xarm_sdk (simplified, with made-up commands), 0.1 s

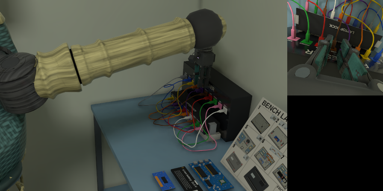R 900 -386 205, 0 1 -100, 61 79 1, 22. Base. Camera -471 -927 862, 76 47 -45, 53 -85 2
arm.set_servo_cartesian([900.1, -386.0, 205.2, 179.7, -0.3, 142.4])
arm.set_gripper_position(167)
base.move(0.0, 0.0, 0.0)

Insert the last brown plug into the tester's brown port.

arm.set_servo_cartesian([899.0, -385.1, 217.0, 179.7, -0.2, 142.3])
arm.set_gripper_position(471)
